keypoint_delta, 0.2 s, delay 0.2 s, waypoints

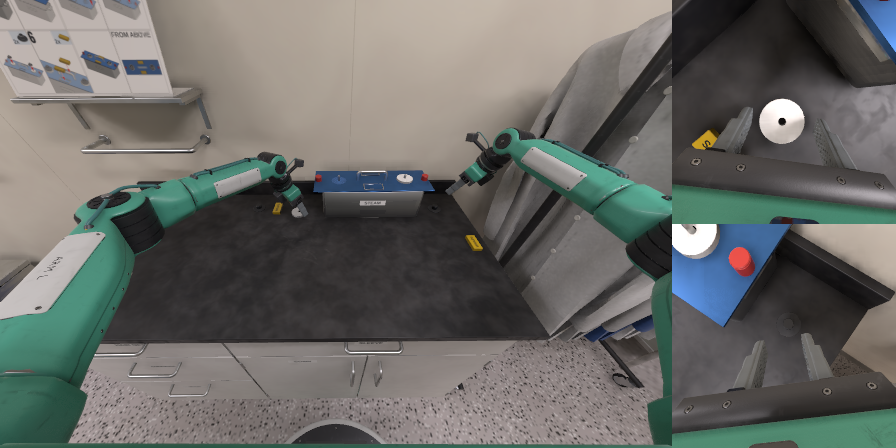R 405 419 659, -32 88 35, 73 -1 69, 41. L -141 510 667, 26 94 22, 64 1 -77, 72. Base. Head 0 41. Camera 537, 0 66 75, 100 0 0

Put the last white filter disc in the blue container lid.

R498549510503502501505502499 L500506501500499498500501498 B500500500
